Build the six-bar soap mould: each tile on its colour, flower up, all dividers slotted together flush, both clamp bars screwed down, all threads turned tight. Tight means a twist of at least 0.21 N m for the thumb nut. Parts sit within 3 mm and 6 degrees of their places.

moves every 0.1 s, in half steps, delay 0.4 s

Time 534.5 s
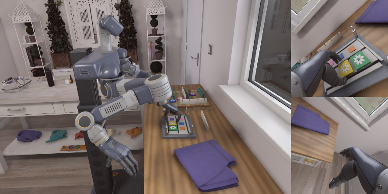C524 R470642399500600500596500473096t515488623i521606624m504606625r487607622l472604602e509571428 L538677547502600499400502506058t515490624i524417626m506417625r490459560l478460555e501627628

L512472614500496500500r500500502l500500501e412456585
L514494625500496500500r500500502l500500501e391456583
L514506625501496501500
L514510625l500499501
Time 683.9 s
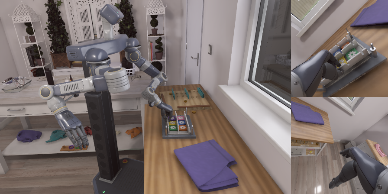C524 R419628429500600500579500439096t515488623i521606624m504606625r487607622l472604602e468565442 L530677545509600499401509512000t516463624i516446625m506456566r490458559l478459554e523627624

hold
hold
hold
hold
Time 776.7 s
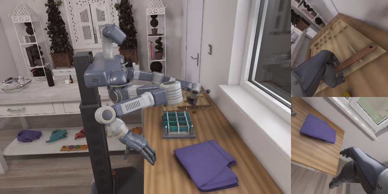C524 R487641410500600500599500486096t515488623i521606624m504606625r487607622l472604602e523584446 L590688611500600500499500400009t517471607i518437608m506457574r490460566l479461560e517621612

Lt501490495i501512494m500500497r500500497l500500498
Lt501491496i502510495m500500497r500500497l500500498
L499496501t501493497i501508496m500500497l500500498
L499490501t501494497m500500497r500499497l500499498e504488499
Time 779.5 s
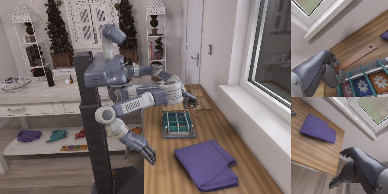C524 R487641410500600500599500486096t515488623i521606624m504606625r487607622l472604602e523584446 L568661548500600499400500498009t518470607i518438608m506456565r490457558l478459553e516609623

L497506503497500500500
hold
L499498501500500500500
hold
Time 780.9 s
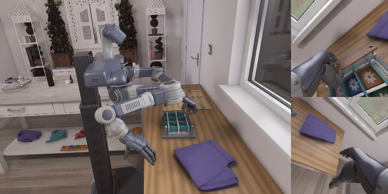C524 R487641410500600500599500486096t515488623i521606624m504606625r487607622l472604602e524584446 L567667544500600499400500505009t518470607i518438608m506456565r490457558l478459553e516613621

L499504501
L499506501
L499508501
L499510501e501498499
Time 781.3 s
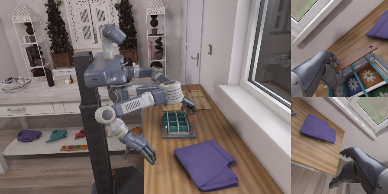C524 R487641410500600500599500486096t515488623i521606624m504606625r487607622l472604602e524584446 L566668544503600498400503506009t518470607i518438608m506456565r490457558l478459553e515614622

L497510503
L497508503
L499510501
L499510501
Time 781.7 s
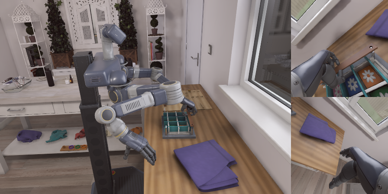C524 R487641410500600500599500486096t515488623i521606624m504606625r487607622l472604602e524584446 L566670544502600498400503506009t518470607i518438608m506456565r490457558l478459553e515615622

L497508500
L497506500
hold
L497500503
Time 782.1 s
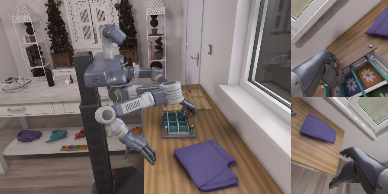C524 R487641410500600500599500486096t515488623i521606624m504606625r487607622l472604602e523584446 L566673544502600498400503506009t518470607i518438608m506456565r490457558l478459553e515616622

hold
hold
hold
hold
hold
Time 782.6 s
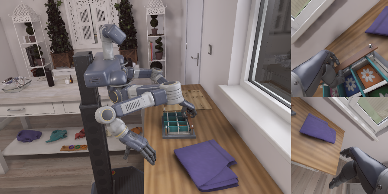C524 R487641410500600500599500486096t515488623i521606624m504606625r487607622l472604602e523584446 L566674544502600498400503506009t518470607i518438608m506456565r490457558l478459553e515617622

L499498501t500499500i500503499
L499496501t499500500i500501500
Lt500502500i500498500
L499496501t500503501i500497500
L497492503t500505500i500495500
L497490503t499508501i499491499m500501504r500501502l500501502
L499488501t499506500m500500506r500502503l500501504
L499484501t499503499m500501507r500501503l500500503
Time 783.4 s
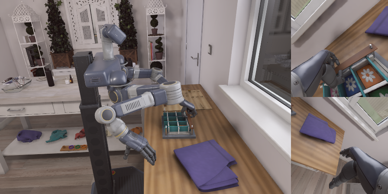C524 R487641410500600500599500486096t515488623i521606624m504606625r487607622l472604602e524584446 L566674544502600498400503506009t518471607i518437609m506456565r490457558l478459553e515616622

L495474507m500500505l500500503
L492464521m500500503r500500502
L483462553m500500502r500500502e479478549
L472470585500498500500r500500502l501500501e460480575
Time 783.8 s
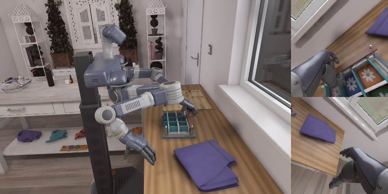C524 R487641410500600500599500486096t515488623i521606624m504606625r487607622l472604602e523584446 L566672544502600498400503506021t517479608i517429608m506456568r490459560l478460555e515616622

L465488607r500500502e439492588
L463506614501498501500r500500502e425500590
L465514616501496501500l500501501e415502585
L463516614r500501501e406500578
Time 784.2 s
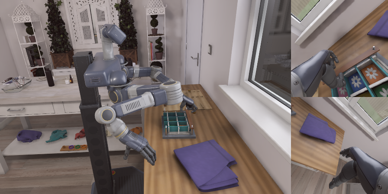C524 R487641410500600500599500486096t515488623i521606624m504606625r487607622l472604602e523584446 L565665549503600498400503506022t517479607i517427608m506456573r490459563l478460558e513612628

L463516614500498503500r500501501e396496573
L463516614500498503500e392494560
L465514616501498501500e390492549
L465514616501496501500e392484539
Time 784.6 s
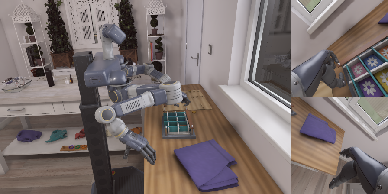C524 R487641411500600500599500486096t515488623i521606624m504606625r487607622l472604602e523584446 L557665574503600499400503504022t517479606i517427608m506457574r490459565l479460559e496612648

L465516616e392478530
L465516616e400476518
L463516614501498501500e409474510
L463514614501496501500e418468505
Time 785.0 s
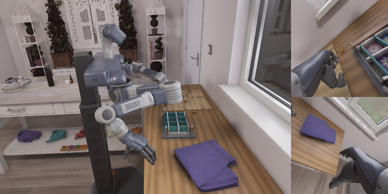C524 R487641411500600500599500486096t515488623i521606624m504606625r487607622l472604602e524584446 L550669599501600499400501503022t517479606i517427608m506457574r490460566l478461559e472611661

L465516613e429470499
L465516613501498501500e442476496
L467520603501498501500e452486495
L473524587501498499500e468500494
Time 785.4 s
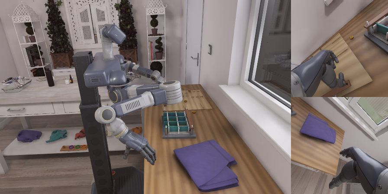C524 R487641411500600500599500486096t515488623i521606624m504606625r487607622l472604602e524584446 L542673624501600499400501501022t517479606i517427608m506457574r490460566l478461559e450605666

L481528563501498499500
L487528539
L492520518
L497510506
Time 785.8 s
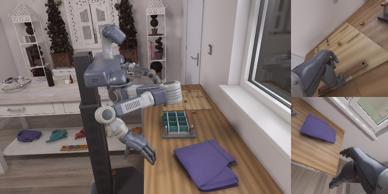C524 R487641411500600500599500486096t515488623i521606624m504606625r487607622l472604602e524585447 L535677649500600499400500498022t517479606i517427608m506457574r490460566l478461559e436600665

hold
hold
hold
L499498499
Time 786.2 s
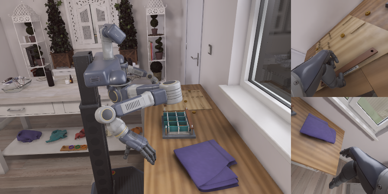C524 R487641411500600500599500486096t515488623i521606624m504606625r487607622l472604602e524584446 L532682659500600500400500498022t517479606i517427608m506457574r490460566l478461559e433603665

hold
hold
hold
hold
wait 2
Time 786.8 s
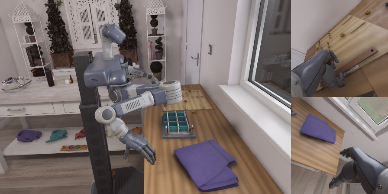C524 R487641411500600500599500486096t515488623i521606624m504606625r487607622l472604602e524584446 L532683659500600500400500498022t517479606i517427608m506457574r490460566l478461559e433604665

L500498497
hold
hold
hold
L497500500
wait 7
Le494520497
hold
hold
hold
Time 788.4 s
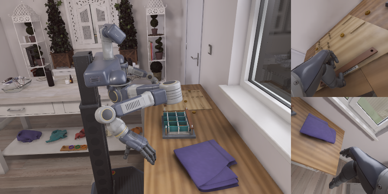C524 R487641411500600500599500486096t515488623i521606624m504606625r487607622l472604602e524584446 L532683658500600500400500498022t517479606i517427608m506457574r490460566l478461559e433604665

hold
L499506499t500498500i500501500
L499514499501498501500t500496499i500504499m500500498r500500499l501500499
L499520499t500498500i500501500m500499500r500500501l501500500
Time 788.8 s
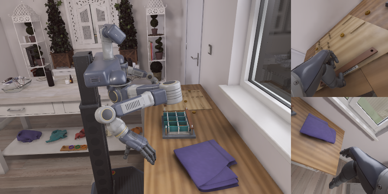C524 R487641411500600500599500486096t515488623i521606624m504606625r487607622l472604602e524584447 L532683658500600500400500498022t517479606i517427608m506457574r490460566l478461559e432606664

L499524499t500501500m500500501
L499524499t500502500r500500501l500500501
L499518499t500501500
L497510500
L497506500
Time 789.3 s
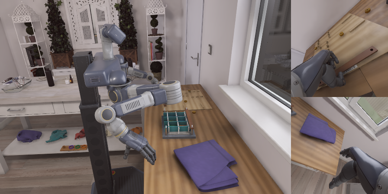C524 R487641411500600500599500486096t515488623i521606624m504606625r487607622l472604602e524584447 L532686658500600501400500497018t517476606i517429607m506456573r490460566l479461559e433609664

hold
hold
L500498500
hold
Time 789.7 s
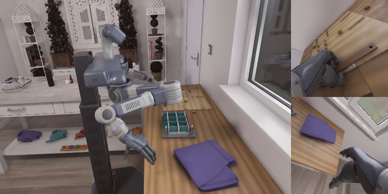C524 R487641411500600500599500486096t515488623i521606624m504606625r487607622l472604602e524584447 L532690658500600501400500497020t517478606i517428608m506457575r490460566l479461560e433611664

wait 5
Lt501495500i500505500
hold
Li500505500
Li500505500
Lt500499500i501505500
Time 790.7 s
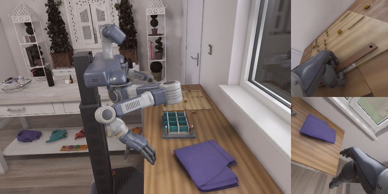C524 R487641411500600500599500486096t515488623i521606624m504606625r487607622l472604602e524584447 L532690658500600501400500497020t517477606i517429608m506457575r490460566l479461560e433611664

Lt500499500
Lt500497500
Li499500500
Lt501495498i501507497m500500498r500500499l500500499
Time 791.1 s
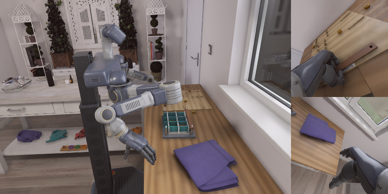C524 R487641411500600500599500486096t515488623i521606624m504606625r487607622l472604602e524584447 L532690658500600501400500497011t517472606i517435608m506457575r490460566l479461560e433611664

Lt501489494i502513493m500500497r500500497l500500497
Lt501486493i503516491m500500497l501500497
Lt501487494i503513493m500500497r500500497
Li503514493m500500497r500500497l501499498
Lt500489495i502513494m500500497r500500497l501499498
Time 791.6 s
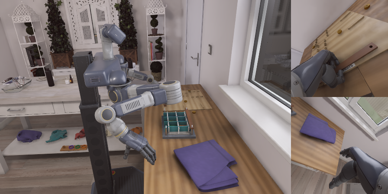C524 R487641411500600500599500486096t515488623i521606624m504606625r487607622l472604602e524584447 L532690658500600501400500497008t518470606i518437608m506457573r490460566l479461559e433611664

Lt500490496i501511495m500500497r500500497l500500498
L497496500t500492496i501510495m500500497r500500497l500500498
L497490500t500493497i502509496m500500497l500500498
L499478499t500494497i502508496m500500497r500499497l500499498
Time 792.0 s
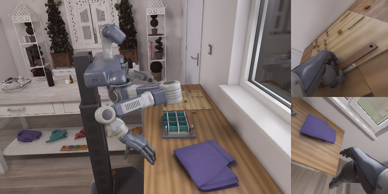C524 R487641411500600500599500486096t515488623i521606624m504606625r487607622l472604602e524584447 L532690658500600501400500497008t518470606i518437608m506457569r490460561l479460555e433611664

L499464496t500495497m500500497l500499498
L498446483i501507497m500499498
L496424460500502500500t500496498r499499499l500499499
L496422430i500506497m500499499l500499499e496454504
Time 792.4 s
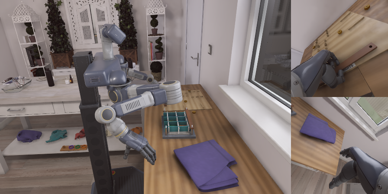C524 R487641411500600500599500486096t515488623i521606624m504606625r487607622l472604602e524584447 L532689658500600501400500497008t518470607i518437608m506457566r490460559l479460553e433610664

L495442402500502500500m500499499r500499499e510466505
L494462386500504500500r500498499
L493476382t499497498
L493482379500502500500
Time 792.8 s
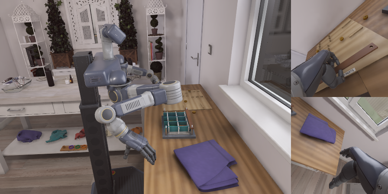C524 R487641411500600500599500486096t515488623i521606624m504606625r487607622l472604602e524584446 L532675652500600501400500497008t518470607i518437608m506456563r490459557l478459551e431604664

L493482379500502500500m500500501e568528506
L493484379500502500500e589526503
L493484376500502500500e609532495
L492482378500502500500e627532482
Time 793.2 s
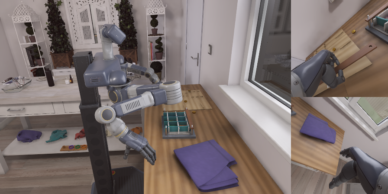C524 R487641411500600500599500486096t515488623i521606624m504606625r487607622l472604602e524584447 L530668627500600501400500499009t518470607i518437608m506455562r490457556l478458551e435602665

L493482379500504500500e640524467
L493484379e651518449
L493484379500502500500
L492484378
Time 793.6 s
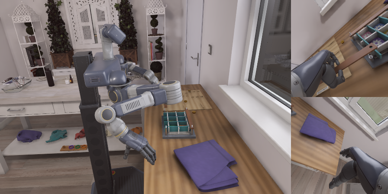C524 R487641411500600500599500486096t515488623i521606624m504606625r487607622l472604602e524584447 L529664600500600502400500501009t518470607i518437608m506455563r490457556l478458551e454608665

L492484378501504499500e634510383
L490494385e610504381
L491510398500504500500e577512389
L492526423e545518419
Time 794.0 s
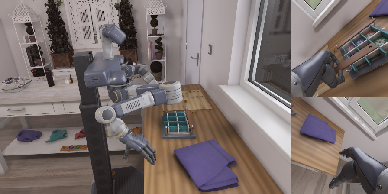C524 R487641411500600500599500486096t515488623i521606624m504606625r487607622l472604602e524584446 L528660570500600502400500503009t518470607i518437608m506455563r490457556l478458551e495615648

L495536459e518518454
L496534484
L497518497
L499506501
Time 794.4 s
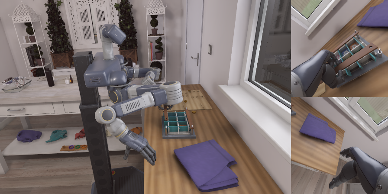C524 R487641410500600500599500486096t515488623i521606624m504606625r487607622l472604602e524585446 L527661549501600503400500505009t518470607i518437608m506455563r490457556l478458551e511616629

L499502501
hold
hold
hold
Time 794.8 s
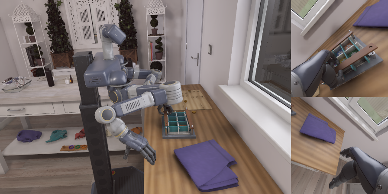C524 R487641411500600500599500486096t515488623i521606624m504606625r487607622l472604602e524584446 L527667545501600503400501506009t518470607i518437608m506455563r490457556l478458551e514619623

hold
hold
L497498503
hold
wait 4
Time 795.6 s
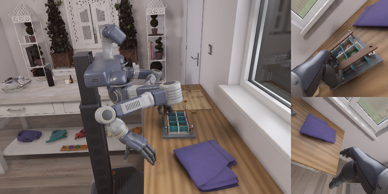C524 R487641410500600500599500486096t515488623i521606624m504606625r487607622l472604602e524584446 L527667545501600503400501506009t518470607i518437608m506455563r490457556l478458551e513620623

L497502503
L496506504496500501500
L496508504494500503500
L497506503
L499504501
L499504501
L499506501
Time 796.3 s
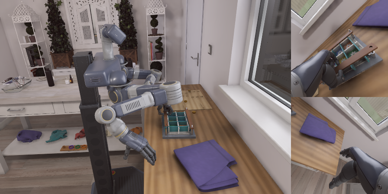C524 R487641410500600500599500486096t515488623i521606624m504606625r487607622l472604602e524584446 L526668546500600501400500506009t518470607i518437608m506455563r490457556l478458551e513620624

L499508501
L497510503
L497510503
L499510501
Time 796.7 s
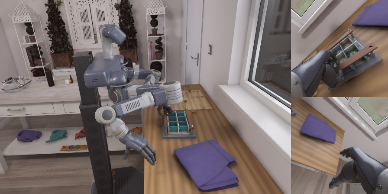C524 R487641410500600500599500486096t515488623i521606624m504606625r487607622l472604602e524584446 L526669546500600500400499506009t518470607i518437608m506455563r490457556l478458551e512621625

L497510500
L496510501
L499510501
L499510501
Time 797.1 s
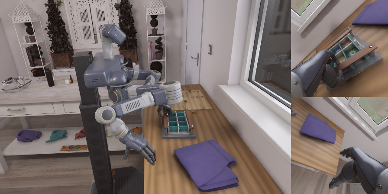C524 R487641410500600500599500486096t515488623i521606624m504606625r487607622l472604602e524584446 L526672546500600500400500506009t518470607i518437608m506455563r490457556l478458551e511623625

L499508501e500498503
Le501496501
hold
L497500503
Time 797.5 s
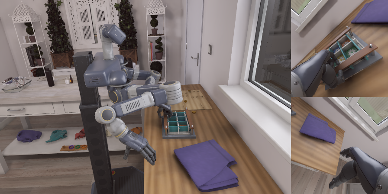C524 R487641410500600500599500486096t515488623i521606624m504606625r487607622l472604602e524584446 L526674546499600500400499506009t518470607i518437608m506455563r490457556l478458551e511624625

hold
hold
hold
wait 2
L499498501t499498499i501503499
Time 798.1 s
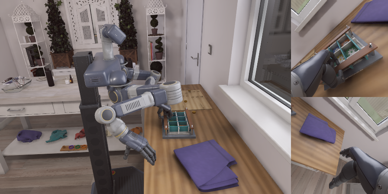C524 R487641410500600500599500486096t515488623i521606624m504606625r487607622l472604602e524584446 L526675546499600500400499506009t518470607i518437608m506455563r490457556l478458551e511623625

Lt500500501i500501500
L499496501t500502500i500498500
Lt500504501i499497500
L497494500t500504500i500496500
L499490501t499507499i499492499m500501503r500501502l500501501
L499482501m500501506r500503503l501503503
L499474501m500500506r500502506l500501504
L497470500m500500506r500501504l500501503
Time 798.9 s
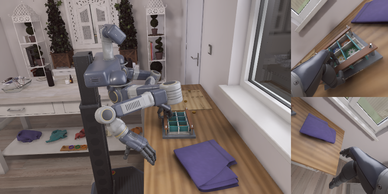C524 R487641410500600500599500486096t515488623i521606624m504606625r487607622l472604602e524584446 L526675546499600500400499506013t517473607i517435609m506455563r490457556l478458551e511623625

L496472501m500501505r500500503l500499504e507484502
L497480503m500501504r500500502l501501504
L499488501r500500502l501501504
Lr500500502
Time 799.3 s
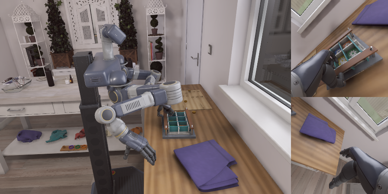C524 R487641410500600500599500486096t515488623i521606624m504606625r487607622l472604602e524584446 L526670546499600500400499506022t517479606i517428608m506456569r490460560l478460554e511622625

L499498501r500500502
Lr500500502
Lr500500502
hold
